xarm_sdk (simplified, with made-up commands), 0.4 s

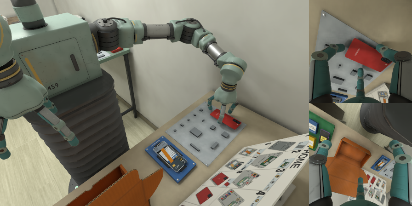R 312 -119 299, 0 0 -100, 0 100 0, 142, tips 0 -82 147, 71 41 147, -71 41 147. L 450 508 25, 0 1 -100, 50 87 0, 85, tips 0 50 147, 44 -25 147, -44 -25 147. Base. Camera 684 -86 608, -57 48 -66, 67 75 -4
right.set_servo_cartesian([312.4, -119.4, 298.7, -179.9, -0.2, -180.0])
right.set_gripper_position(850)
right.move_thumb(0.0, -81.8, 146.7)
right.move_index(70.7, 40.8, 146.7)
right.move_middle(-70.7, 40.8, 146.7)
left.set_servo_cartesian([449.9, 507.7, 25.2, 179.7, -0.2, 150.1])
left.set_gripper_position(508)
left.move_thumb(0.0, 50.5, 146.8)
left.move_index(43.8, -25.0, 146.7)
left.move_middle(-43.9, -25.1, 146.6)
base.move(0.0, 0.0, 0.0)

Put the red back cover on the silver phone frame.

right.set_servo_cartesian([312.2, -119.3, 298.7, -179.9, -0.2, -180.0])
left.set_servo_cartesian([448.2, 510.7, 12.5, 179.7, -0.2, 150.1])
left.set_gripper_position(512)
left.move_thumb(0.0, 50.7, 146.8)
left.move_index(44.1, -25.3, 146.7)
left.move_middle(-44.1, -25.4, 146.6)
base.move(0.1, 0.0, 0.0)
